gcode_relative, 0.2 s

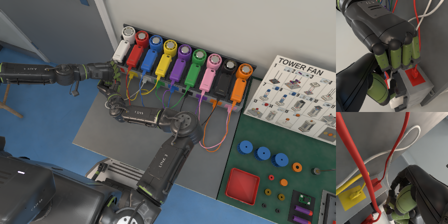R 529 109 73, 97 22 -5, -21 83 -52, 0, tips 18 40 106, 19 50 107, 7 45 63, -10 43 56, -22 42 51. L 566 112 96, 86 -5 -50, 6 100 1, 2, tips 19 -34 106, 18 -57 109, 7 -45 63, -10 -43 56, -22 -41 51. Base. Camera 174 -274 951, 30 10 -95, 34 -94 1

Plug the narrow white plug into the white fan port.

T1 G91 G1 X0.9 Y0.3 Z0.0
T2 G91 G1 X0.9 Y0.3 Z0.0 A0.0 B0.0 C0.0 S0.0
